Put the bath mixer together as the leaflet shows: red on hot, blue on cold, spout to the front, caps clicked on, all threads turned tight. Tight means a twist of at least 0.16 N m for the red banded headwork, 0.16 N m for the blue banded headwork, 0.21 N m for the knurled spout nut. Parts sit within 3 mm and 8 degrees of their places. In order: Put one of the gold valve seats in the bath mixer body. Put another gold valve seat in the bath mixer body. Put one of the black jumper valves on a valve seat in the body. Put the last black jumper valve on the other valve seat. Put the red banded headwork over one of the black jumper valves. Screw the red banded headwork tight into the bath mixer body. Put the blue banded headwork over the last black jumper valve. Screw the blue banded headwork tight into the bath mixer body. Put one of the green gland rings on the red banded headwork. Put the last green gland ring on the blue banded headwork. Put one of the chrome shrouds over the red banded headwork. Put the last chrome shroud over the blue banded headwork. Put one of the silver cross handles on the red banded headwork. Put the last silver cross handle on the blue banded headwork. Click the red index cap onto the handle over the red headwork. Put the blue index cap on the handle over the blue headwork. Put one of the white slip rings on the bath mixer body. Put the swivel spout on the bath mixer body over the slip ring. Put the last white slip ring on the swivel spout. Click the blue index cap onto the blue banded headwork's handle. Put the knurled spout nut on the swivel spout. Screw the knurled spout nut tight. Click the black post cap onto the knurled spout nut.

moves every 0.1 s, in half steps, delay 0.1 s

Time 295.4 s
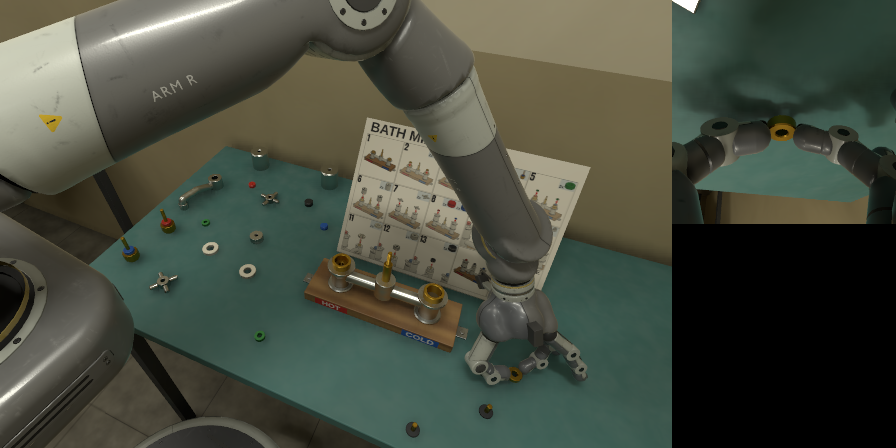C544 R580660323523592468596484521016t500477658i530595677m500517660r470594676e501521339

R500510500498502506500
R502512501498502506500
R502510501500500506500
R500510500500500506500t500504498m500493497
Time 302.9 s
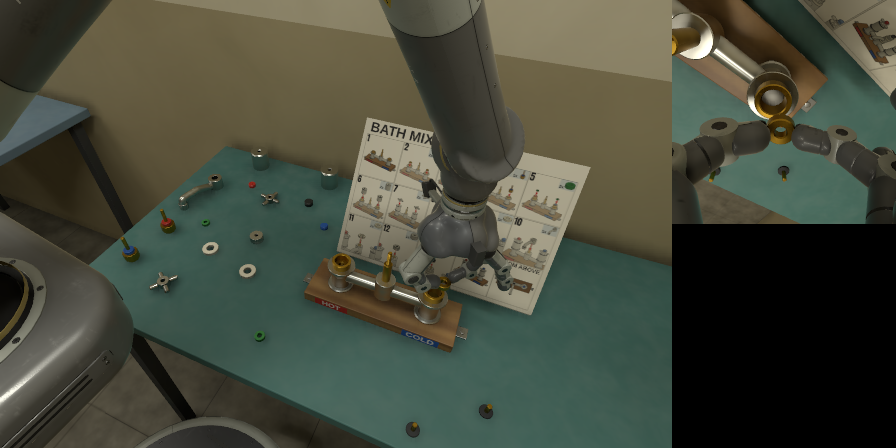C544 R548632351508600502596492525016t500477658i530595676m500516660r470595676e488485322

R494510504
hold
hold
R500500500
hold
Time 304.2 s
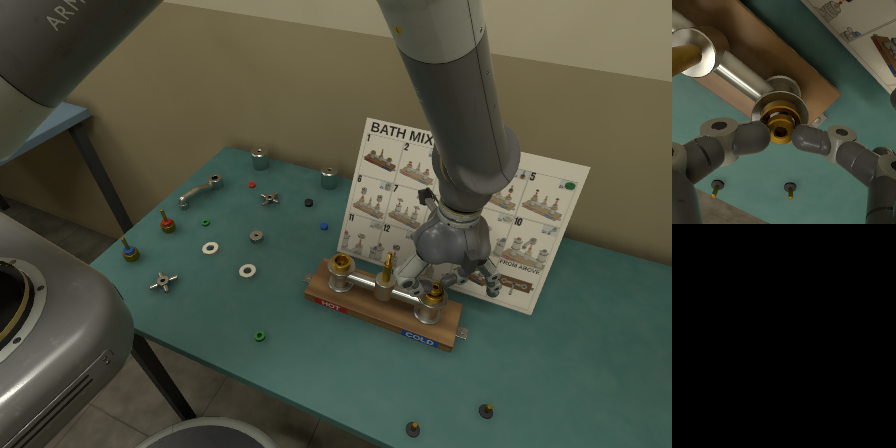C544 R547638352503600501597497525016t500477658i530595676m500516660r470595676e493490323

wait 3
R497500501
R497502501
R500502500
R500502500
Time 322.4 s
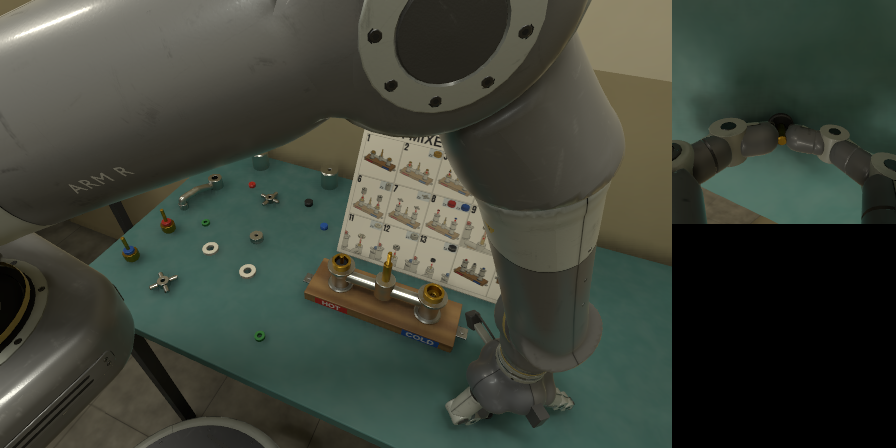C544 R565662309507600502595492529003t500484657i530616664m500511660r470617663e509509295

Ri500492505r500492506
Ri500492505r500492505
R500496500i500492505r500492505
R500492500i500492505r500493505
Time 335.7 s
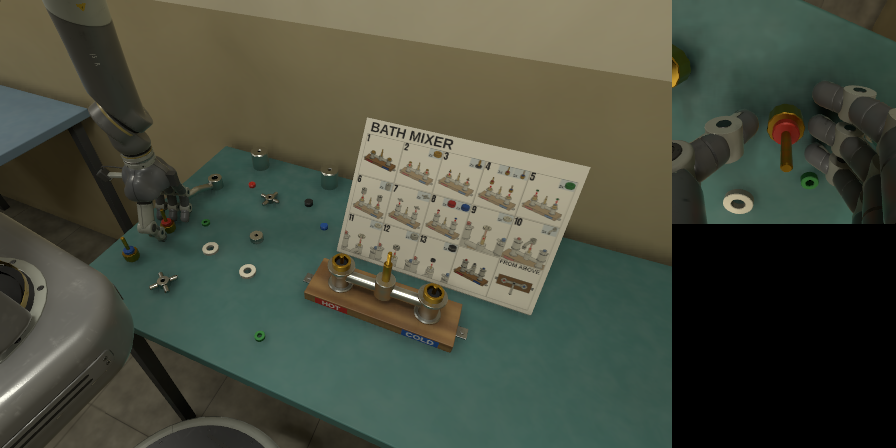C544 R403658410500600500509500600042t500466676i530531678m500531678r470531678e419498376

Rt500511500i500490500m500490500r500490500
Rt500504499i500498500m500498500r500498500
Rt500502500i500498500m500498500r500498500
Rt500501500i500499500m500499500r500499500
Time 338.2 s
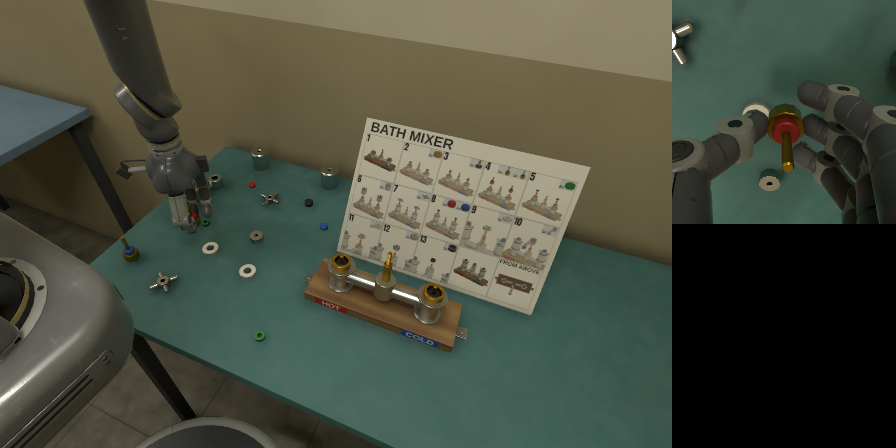C544 R427644400500600500479500598026t500475676i530518677m500525679r470518677e442483362

R590472463498470499500t500506498e575478448
R588472464498470499500r500501500
R588472464500470500500
R590472465500470500500t500505498i500501500
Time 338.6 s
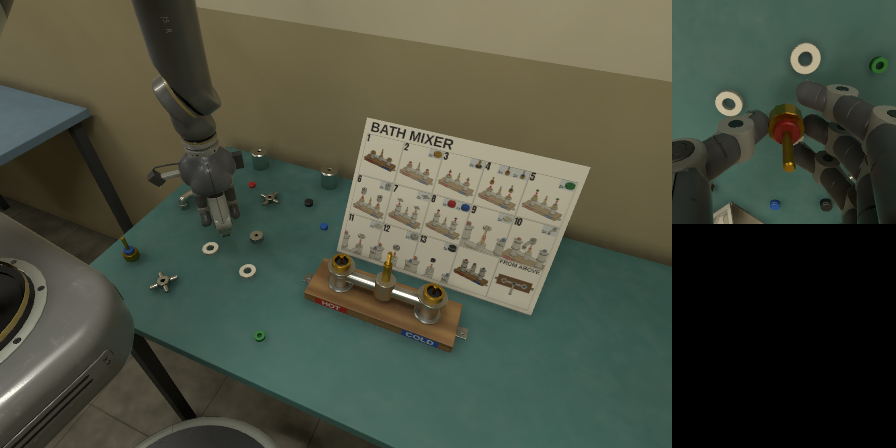C544 R447637392500600500456500590027t500476676i530518677m500526679r470518677e458478349

R590472463498470499500
R590474465498470499500
R588476464500470500500t500507498i500499500m500490497r500499500
R590476463500470500500t500508498m500489497
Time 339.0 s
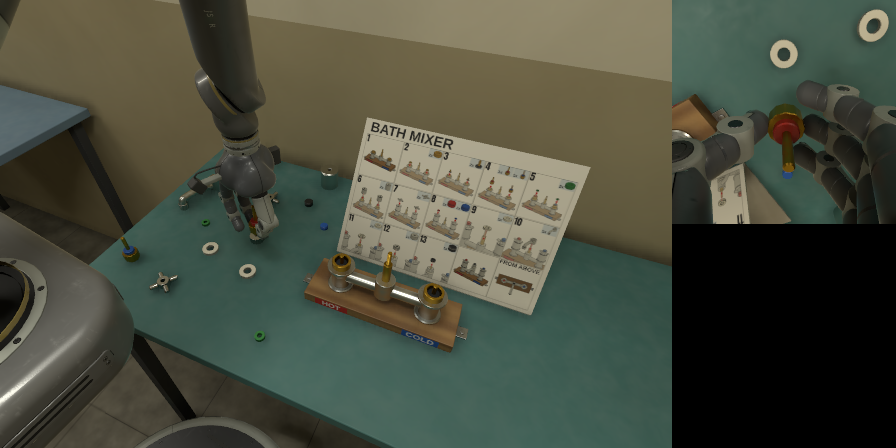C544 R467631384500600500436500577027t500475676i530518677m500525679r470518677e471475334

R590476463500470500500i500498500
R590480465500470500500r500499500
R590484465500470500500t500507498m500490497
R588488464498470499500t500506498i500501500r500500501
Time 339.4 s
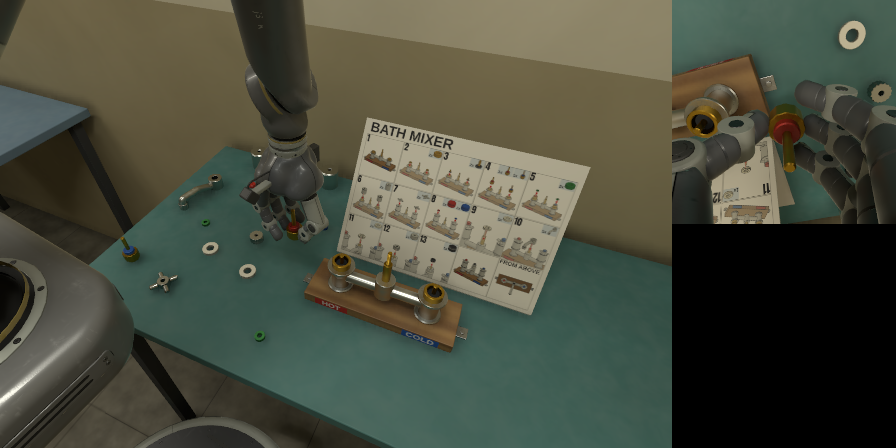C544 R485627377500600500422499562026t500476676i530517677m500526679r470517677e478475323

R576494468498474499500t500505498m500491497r500501500
R562502475500478500500t500504499i500502500
R541510484501484498500t500503499r500502500
R523512490501492498500t500504499
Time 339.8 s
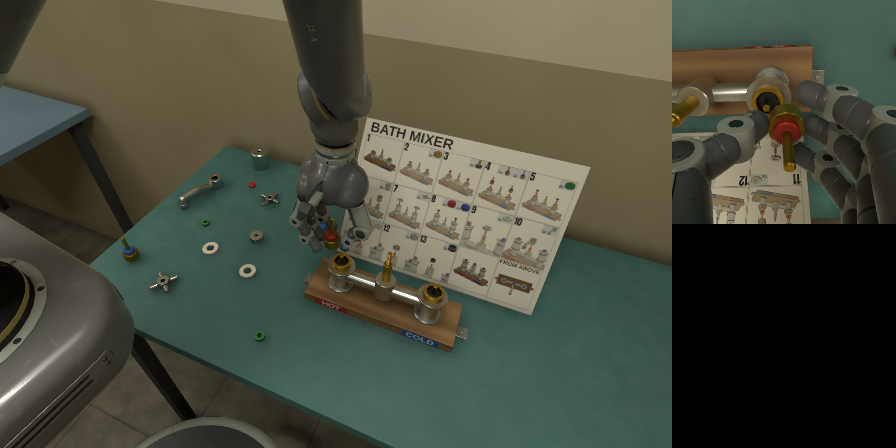C544 R503626369499600500410499544027t500476676i530518677m500526679r470518677e486478312

R510508497t500505498m500490497r500500501
Rt500507498i500499500r500499500
hold
R498498499
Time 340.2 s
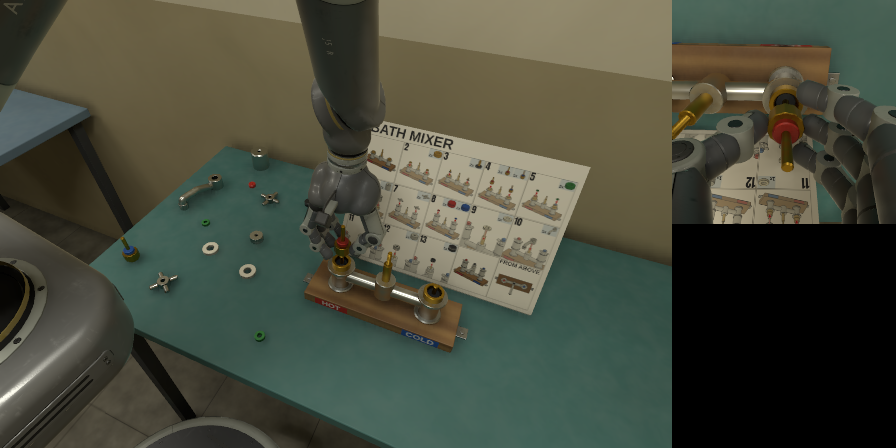C544 R506628369500600500409500542027t500475676i530518677m500525679r470518677e487479312

hold
hold
R500504500
R500510500t500506498
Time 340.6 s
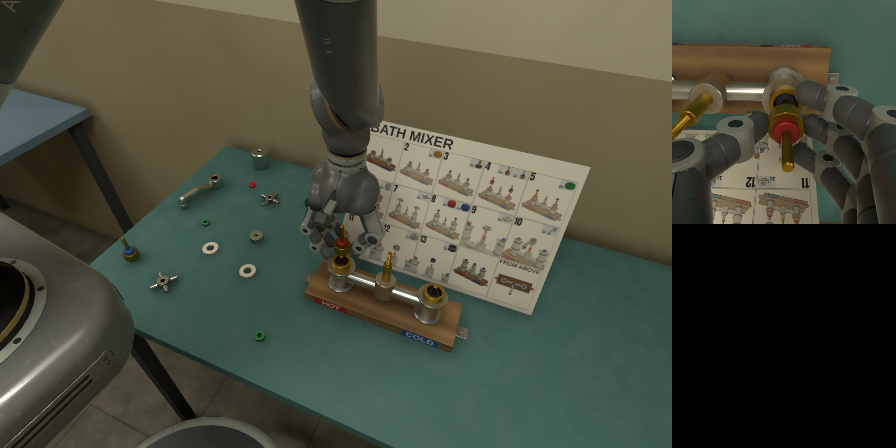C544 R505628368500600500409500542026t500475676i530517677m500525679r470518677e487479312

R500518500i500501500m500491497
R500522500501500503500
R499520502
R500516500
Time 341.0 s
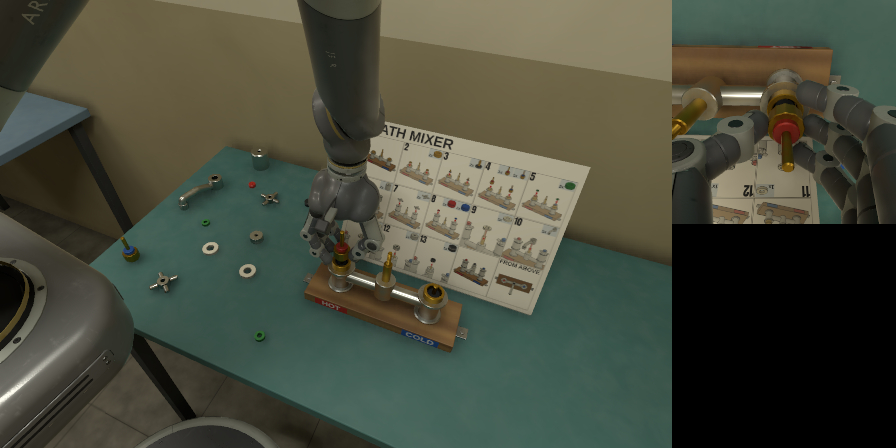C544 R505632369499600501409499542027t500475676i530518677m500525679r470518677e489482314

R500512500
R500510500
Ri500499500m500490497
hold
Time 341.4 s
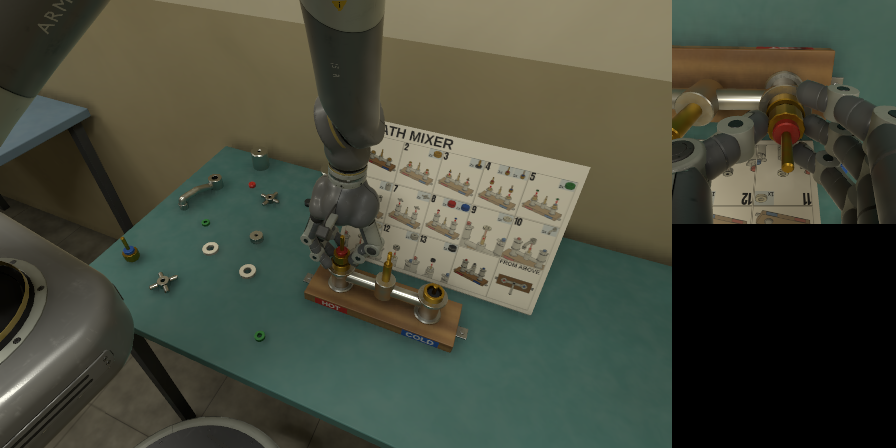C544 R505634369499600501409499542026t500476676i530518677m500526678r470518677e490484315

Rt500506498m500489497
hold
R500502500500504500500
R498502499500524500500e499500504
R498500499500550500500
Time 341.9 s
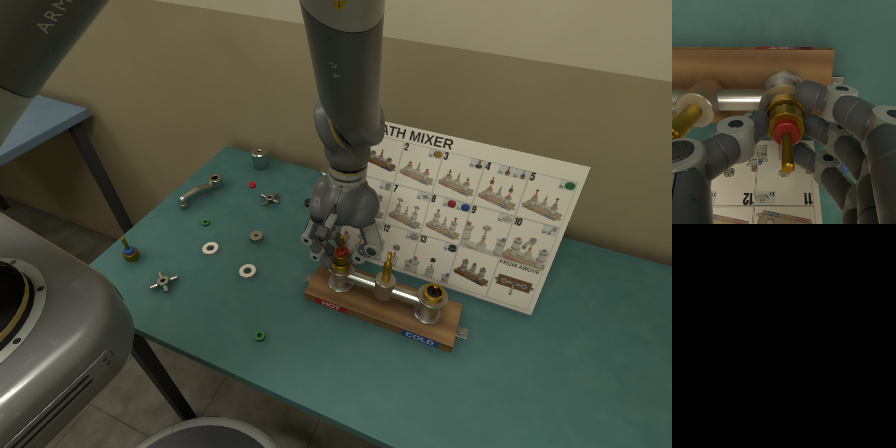C544 R505634369499600501411499545026t500476676i530517677m500526678r470518677e490484315

R498500499500578500500
R498502499500598500500
R498500499500606500500
R498500499500606500500
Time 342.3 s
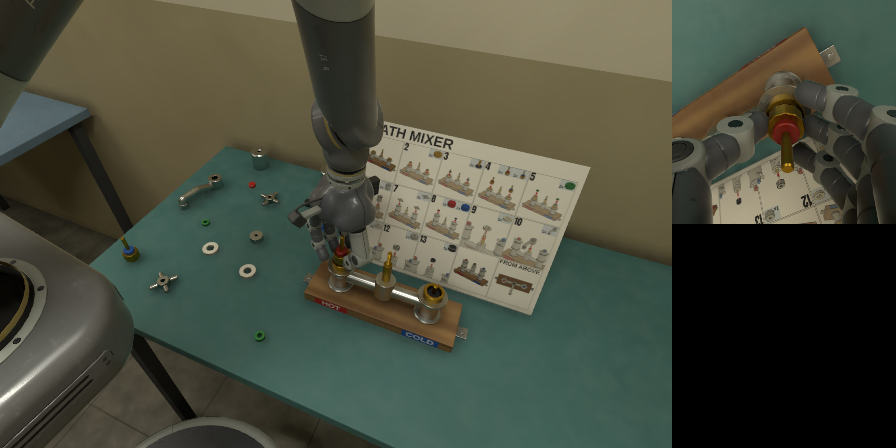C544 R505634368500600502465498594026t500475676i530517677m500525678r470518677e485480321

R498502499500606500500
R497500501500606500500
R497500501500606500500
R497500501500606500500
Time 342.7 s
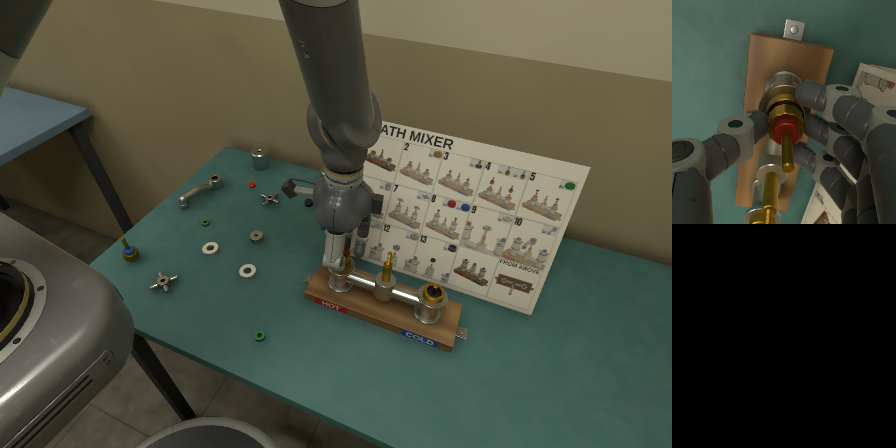C544 R505634368501600501536498593026t500476676i530517677m500525678r470518677e480479327

R497500501500606500500
R499500502500606500500e476500531
R499500502500606500500
R499500502500606500500
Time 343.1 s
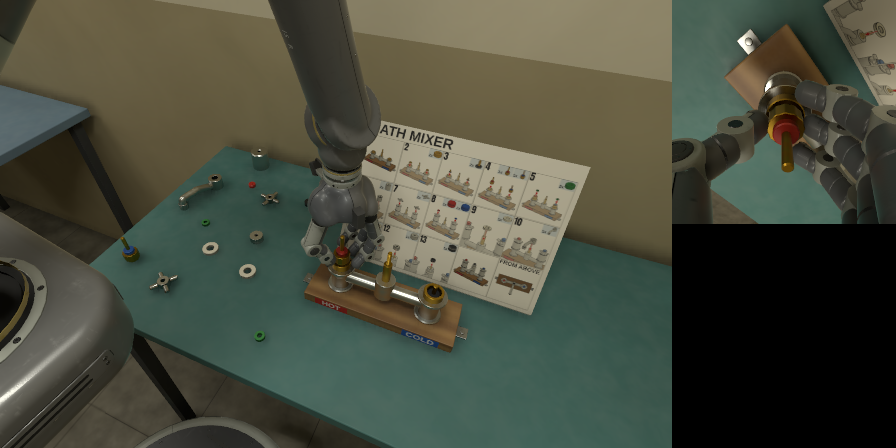C544 R505634369501600500597499526026t500476676i530517677m500525678r470518677e472477336

R499500502500606500500
R499500502500606500500
R501500503500604500500
R501500503500604500500
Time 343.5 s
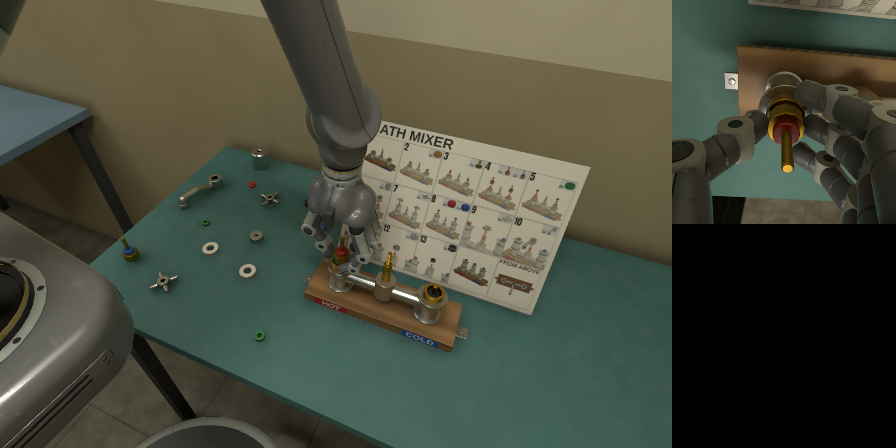C544 R505634369501600500589499455026t500476676i530517677m500525678r470518677e467478342

R502500501500606500500
R502500501500606500500e475508529
R502500501500604500500
R502500501500606500500
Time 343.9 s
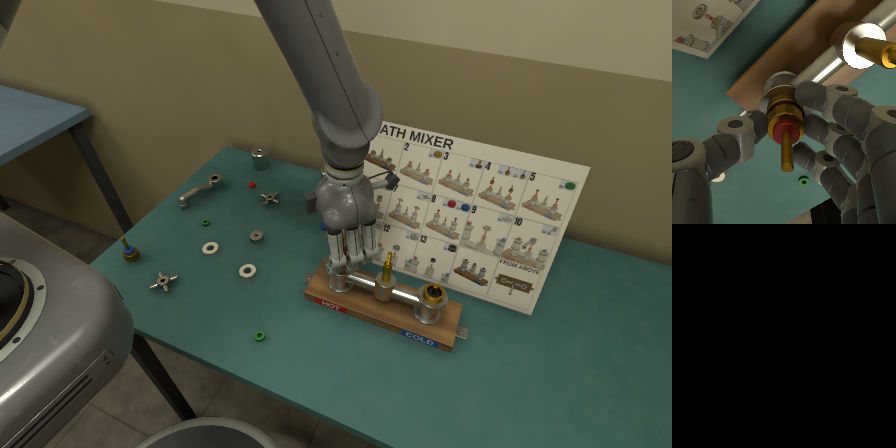C544 R505635369500600499518499402026t500475676i530517677m500525678r470518677e460480351

R502500501500606500500
R500500500500602500500
R500500500500584500500
R500500500500562500500
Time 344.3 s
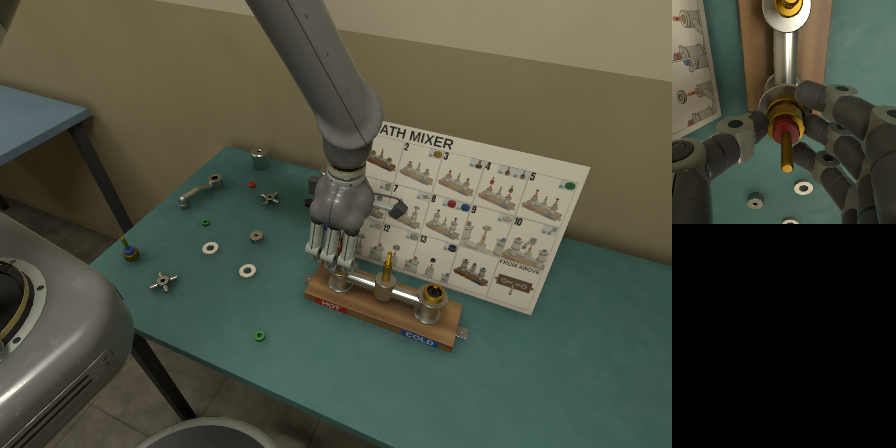C544 R505635369499600500450499413026t500475676i530517677m500525678r470518677e454482356

R500500500500534500500
hold
hold
Rt500505499m500492498
Rt500502500m500497500
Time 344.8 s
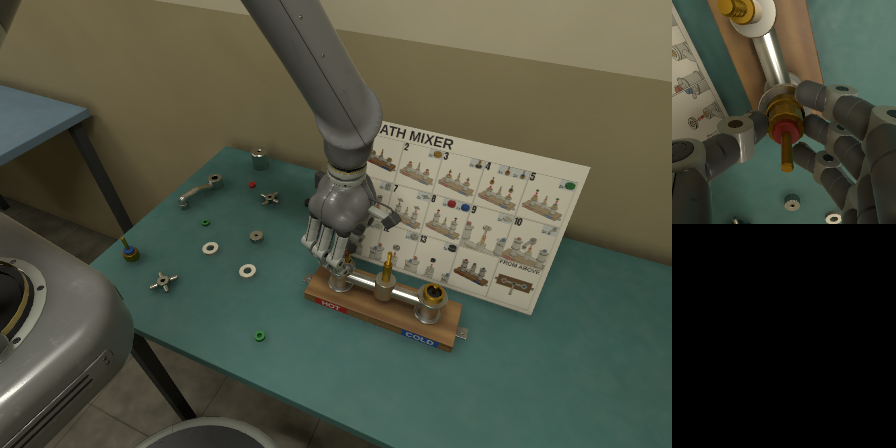C544 R505635369499600500433499426026t500476676i530517677m500525678r470518677e452484359

Rt500499500i500501500m500501500r500501500
Rt500498500i500503500m500502500r500503500
Rt500496499i500504500m500503499r500504500
Rt500495500i500505500m500504500r500505500
Rt500495500i500509501m500505500r500509501
Rt500496500i500508501m500502500
